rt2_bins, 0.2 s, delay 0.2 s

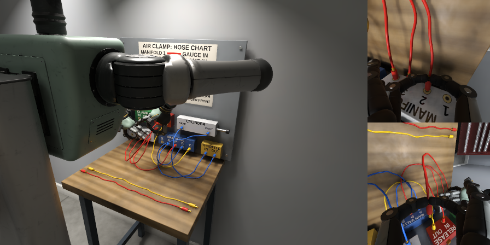R 445 -16 206, 9 50 -86, -1 87 50, 0, tips 0 -10 128, 23 78 145, 0 7 131, -23 78 145. L 597 214 46, 16 -34 -93, 0 94 -34, 1, tips 0 11 129, 23 -96 134, 0 -8 131, -23 -97 134. Base. Camera -295 -495 604, 85 37 -37, 41 -91 3

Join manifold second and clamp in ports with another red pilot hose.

0 128 128 128 128 128 128 255 128 128 128 128 128 128 128 128 128 128 128 128 134 128 130 128 128 128 255 128 127 127 128 128 128 128 130 127 128 129 128 128 128 128
